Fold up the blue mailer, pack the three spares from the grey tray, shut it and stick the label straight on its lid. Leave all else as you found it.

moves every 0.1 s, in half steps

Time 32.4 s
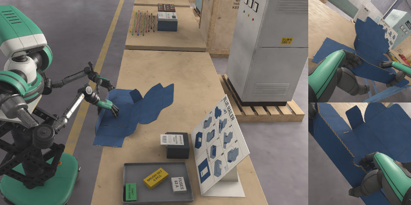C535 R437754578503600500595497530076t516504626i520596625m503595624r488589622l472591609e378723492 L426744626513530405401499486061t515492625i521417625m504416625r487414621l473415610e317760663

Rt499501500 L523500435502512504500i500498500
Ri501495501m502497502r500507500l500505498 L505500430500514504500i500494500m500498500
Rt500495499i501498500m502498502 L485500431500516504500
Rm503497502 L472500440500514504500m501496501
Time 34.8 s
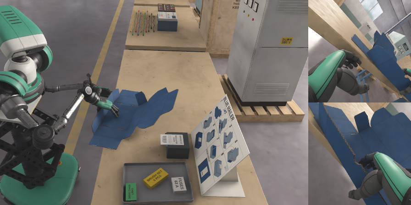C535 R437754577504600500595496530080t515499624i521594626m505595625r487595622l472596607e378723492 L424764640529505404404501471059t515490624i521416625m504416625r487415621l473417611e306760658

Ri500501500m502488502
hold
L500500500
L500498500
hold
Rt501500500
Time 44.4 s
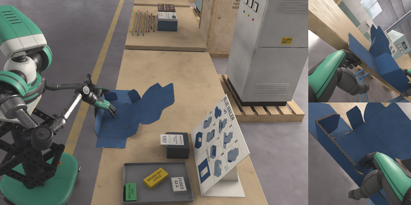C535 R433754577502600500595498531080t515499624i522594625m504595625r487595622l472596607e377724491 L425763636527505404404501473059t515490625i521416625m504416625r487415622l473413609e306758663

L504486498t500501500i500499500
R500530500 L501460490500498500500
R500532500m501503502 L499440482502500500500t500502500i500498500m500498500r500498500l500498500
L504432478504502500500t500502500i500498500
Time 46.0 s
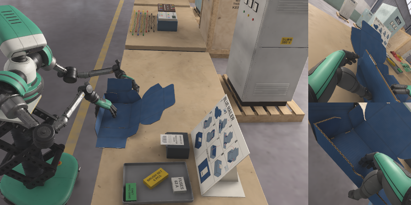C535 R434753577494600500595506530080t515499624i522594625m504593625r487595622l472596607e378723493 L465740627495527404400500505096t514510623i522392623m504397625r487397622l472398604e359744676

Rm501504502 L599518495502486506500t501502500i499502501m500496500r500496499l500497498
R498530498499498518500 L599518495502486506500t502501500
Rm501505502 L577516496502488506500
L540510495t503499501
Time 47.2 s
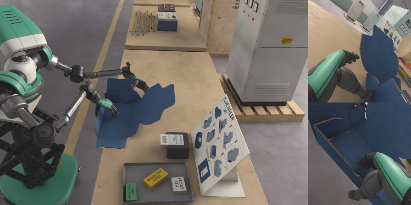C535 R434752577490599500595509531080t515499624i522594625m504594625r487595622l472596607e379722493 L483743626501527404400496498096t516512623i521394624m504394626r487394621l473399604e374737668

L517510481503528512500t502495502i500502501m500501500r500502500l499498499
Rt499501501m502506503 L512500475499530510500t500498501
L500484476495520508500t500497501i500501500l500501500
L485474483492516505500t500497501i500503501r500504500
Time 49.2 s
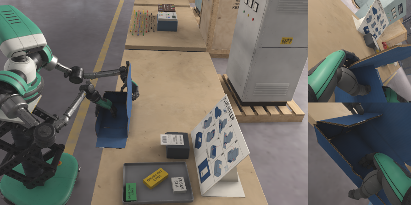C535 R434752577490599500595510531079t515500624i522594625m504595625r487595622l472596607e379722493 L465734608472510404407474525062t519495624i521418625m504418626r488417621l473415609e373738666

Rt500499500 L503528492485496491500t496504500
L502528496484498493500t496494500i500502500m500500499r500500501
L504526500488498495500t496486500i500506499m500504499l500505500
L504522500492500497500t496477499i500510499m500507499r500502500l500507500
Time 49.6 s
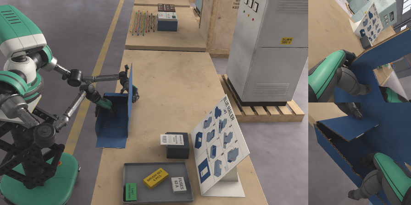C535 R434752577490599500595510531080t515499624i522594625m504595625r487595622l472596607e379722493 L465737607474501404405482526059t521493624i521421625m504418625r488416622l473417609e371742663

Lt496475498i500511499m500507499
R500532500m501510502 Lt495481498m500507500r500502499l499501500
Lt495491499m500508500l499501500
L504512502t494498500i500505500r500501500l499501500
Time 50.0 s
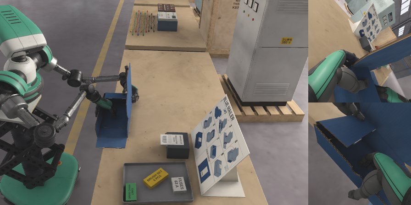C535 R434752577490599500595510531080t515499624i522594625m504594625r487595622l472596607e379722494 L465738607473500404405483526041t521479624i521425625m505421625r488418621l473420609e371742662

Lt494501500i500504500m499506500
R498526498500502504500t499500500 Lt494502500i499503500
R498514498501504490500m501512501 Lt494503500i499502500m499504500l500501500
R500498496504504478500 Lt494503500m500504499
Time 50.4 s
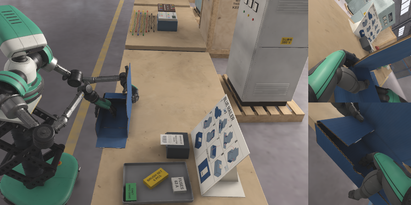C535 R433752577495600501595504530082t515499624i522594625m505597627r487595622l472596607e378723492 L466738607474499404405483526043t521481624i521425625m504422626r488418622l472420609e371742662

R504482496506504470500e482498475 Lt494503500i500501500l500501500
R502464498508510467500t500499500i499502500m499496499r500501500l500502499e486496479
R500452502509516463500m499492499 Lt494502500l500501500
R499446510511522463500t500497500i500504500m499494499r500503500l500503499 Li500499500m500502500
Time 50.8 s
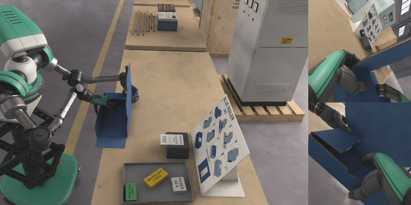C535 R435744577524597506595475520084t515498624i521596625m504599626r487596622l472597606e375723488 L465738607473500404405482526044t520484625i521426625m504424625r488418622l473421609e371742662

R501444518515526465500 Ll500501500
R504454534516522475500t500496500i500504500m500502500r500504500l500502499 Lt495502500
R506474559515512487500l500502499 Ll500501500
R509494573514504503500t501497500i500502501m500502500r500503500l500503498e533512565
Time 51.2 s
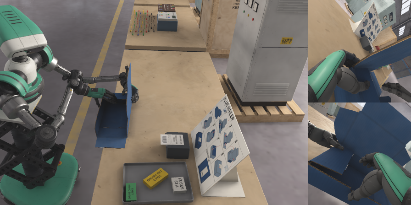C535 R437736586539591512592460505091t514494624i521600625m504600625r487600622l472599605e378726496 L465738607473500404405482526045t521484625i521425625m504424626r488418622l473422609e371742662

R511510575513498517500e530508562
R512520557512496527500m500501500e520506550 L501502508508500503500t494502500i500499500m499501500l500500501
R512526529509498537500 L503488520522504508500t494505500i500495500m499496500r500497500l500495501
R510526507505498534500 L504486530529510510500t495503500i500494500m500495500r500499500l500494500
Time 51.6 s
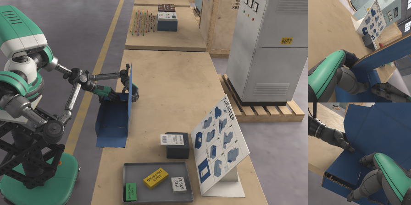C535 R438740596518596520598481503094t515492624i521601626m504601625r487601622l473598606e383728507 L466737610471508405407476526051t516487625i521422625m504420626r488417622l473420610e372740665

R508520501504498524500 L505492536523516510500t499508500i500488500m500490499r500494500l500489499
R506516500503500514500 L505504536518522507500t500502500i500496500m500498499r500499500l500496499
R504510500501500510500t499502501i499500500 L505508536514524507500t500507500i500493500m500493499r500495500l500494499
R502508500i499499499 L504514528510522499500t500503500i500497500m500497500r500498500l500497500
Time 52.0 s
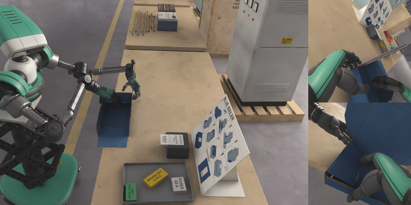C535 R438742597509597522599490504096t515491624i522602626m504601625r487601622l473598606e383728508 L466738617458516411412468535062t515492625i521415626m504414625r488414622l473413609e381729666

R502506500500500502500i499499499 L499522518505516486500t500508500i500491500m500492500r500492500l500493499
Ri499501500r500499500l499502499 L496528504500510476500t500504500i500496500m500497500r500496500l500497500
Rt500507502i500499501m500499500r500496500l499500500 L495528492496502472500t500507500i500493500m500493500r500493500l500495498
R498514504504500506500t500508502i500497502 L493522481496496472500m500496500
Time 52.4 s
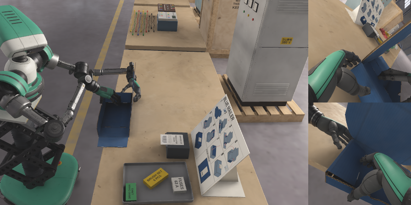C535 R438742597508597522600491504095t515492624i521604625m504601625r487600622l473597606e384728508 L465743618454524414411480542076t515499625i521408626m504408625r488407622l473407608e382728665

R491528513509500513500t500505501i500497501 L494512475498492474500
R489530515509500515500t500506501i500494501m500498500r500498500 L495506480499490482500
R493520510t500507501 L497502490501494492500r500499500
Rt500505501m500498500l500502499 L498502496500498498500
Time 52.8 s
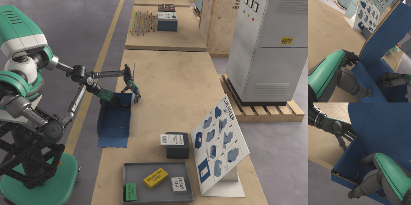C535 R437747599501596527600498503085t515498626i520599626m504599625r487597622l472595607e382731509 L464745615462529412408493538085t516504625i521404626m504404625r488404622l473404606e377735665

Rt501502500r500499500l500501500 Lt499498500
Rt501499500i501502500
R497508508504498502500t501497499i501503499m500501500 L498502498
R495518520510496507500r500499500 L498502500498498500500
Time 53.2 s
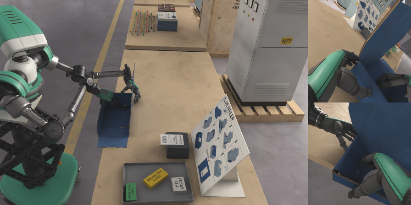C535 R436747600500596528600499504085t515499626i520599626m504598625r488596622l472596607e382731509 L464745615462529412408493538084t516504624i521404626m504404625r488404622l473404606e377735665

R492520527511496509500t500496499m500502500r500503500l500503499 L496502502498496498500t499497500
R492516527510498507500t500495499i501500500m500502500r500506500l500505498 L496502502t498497500
R494510526508498505500 L496500500500496498500
R496506524 L498502498500496498500
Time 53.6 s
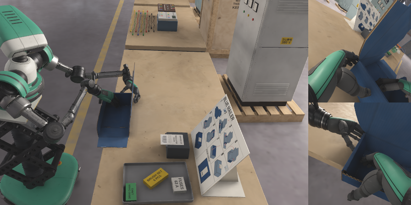C535 R435751606495594535600504505093t515493624i519603625m504601625r487601622l472600604e381734512 L464745615465529411407495535083t515502624i521404626m504404625r488404622l473404606e375736666

R498502524 L498502496498496496500
R500502528i503497501 L498504494
R502502532i506497501 L497504490498496498500
R501502536i508497501e512492523 L497506488
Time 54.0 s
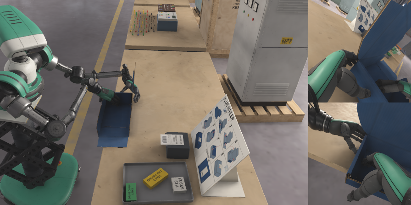C535 R435750610496594535600503503093t515492624i514601625m503600625r487602622l472601604e382734516 L464744615467529410406497534084t514504624i521404626m504404625r488404622l473404606e374737666

R500502532i510498501 L497508486500496498500
R500502522502494502500i511498502
Ri510498502 L497506488t500496502
R499500510i510498501 Lt500495502
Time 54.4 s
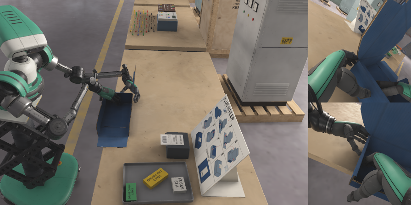C535 R435750612496594535600504503094t515491624i517600626m504600625r487602622l472601604e383733518 L464745615467530410406498534085t514504624i521404626m504404625r488404622l473404606e374738667

Rt500502501i511499501
R499500510i511500500 Lt501494501
Ri512501500
Rt501504501i511501499
Ri511502499 L497506488
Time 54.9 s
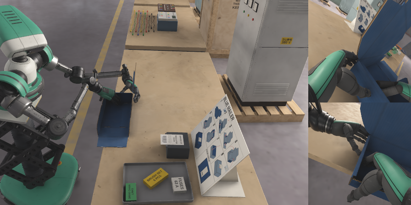C535 R435750612495594535600504502093t515492624i518600626m504601625r487602622l472601604e383733518 L464745615467530411406498534084t514504624i521404626m504404625r488404622l473404606e374738667

R500500506t501504501i512502499 L496506494502498504500t502494501
R500500500i513503498 L494506502503502510500
R500500494i513504497 L497502510505504516500t502494501
R501500490t499502501i511506497 L503494514507504521500
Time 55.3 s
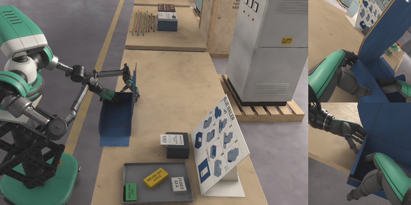C535 R435751611495594535600504504093t517494625i527602625m504601625r487602622l472601604e383733517 L463745617461529412408488537081t514500625i521404626m504404625r488404622l473404606e375736667

R501500492t498502501i508504497 L507484513512500529500
Rt498501500i503502498 L509474511517492535500t502498500
Ri500501499 L506472500516484533500t501501500e502478524
Ri498499501 L503476488512480523500i500501500e488496523
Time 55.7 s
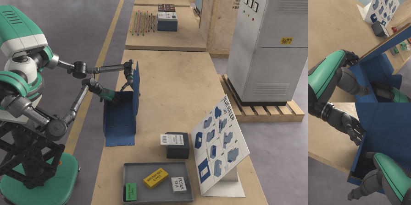C535 R435750610495593535600504505093t515495625i530605623m504601625r487602622l472601604e382733516 L465740618461529412411464528081t513499625i521404626m504403625r488403622l473404606e378730670

Rt499499500i497496502 L495490482504484504500t502502500
Ri497495502 L491502481497490490500t503501500
Rt500498500i494497502 L493504489t500502499
L496502496t499502499
